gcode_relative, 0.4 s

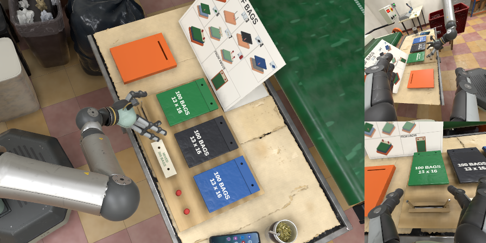R 580 -227 856, 86 -10 -49, -13 -99 -2, 95, tips 0 -57 145, 23 103 129, 0 56 146, -23 103 129. L 566 139 1129, 2 -91 -41, -93 14 -35, 126, tips 0 76 145, 23 -74 147, 0 -74 147, -23 -74 147. Base. Camera 281 -617 2013, 29 24 -93, 82 -56 12

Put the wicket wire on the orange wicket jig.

T1 G91 G1 X-0.9 Y0.4 Z-15.4 A0.0 B0.0 C0.0 S84.9
T1 M100 (thumb) 0.0 -1.2 0.0
T1 M100 (middle) 0.0 -4.5 -0.1
T2 G91 G1 X0.3 Y0.3 Z-0.2
